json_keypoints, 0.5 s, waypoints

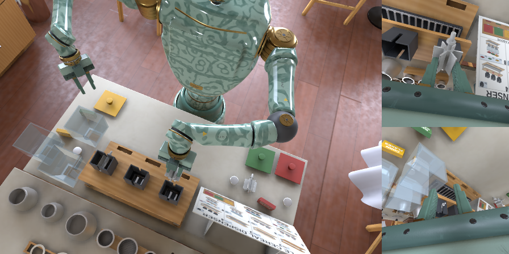R 391 -366 262, 23 34 -91, -83 56 0, 32. L 558 75 268, 25 1 -97, -1 100 1, 28. Base. Camera 790 166 1153, -42 -10 -90, -38 92 7
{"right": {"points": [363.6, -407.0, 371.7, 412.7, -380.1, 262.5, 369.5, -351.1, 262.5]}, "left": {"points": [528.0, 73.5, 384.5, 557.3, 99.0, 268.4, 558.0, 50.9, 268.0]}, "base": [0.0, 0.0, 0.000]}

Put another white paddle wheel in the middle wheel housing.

{"right": {"points": [363.5, -407.1, 371.7, 412.7, -380.1, 262.5, 369.5, -351.1, 262.5]}, "left": {"points": [574.9, -50.7, 373.7, 605.5, -39.8, 257.7, 605.7, -59.9, 257.6]}, "base": [-0.1, -0.1, 0.000]}
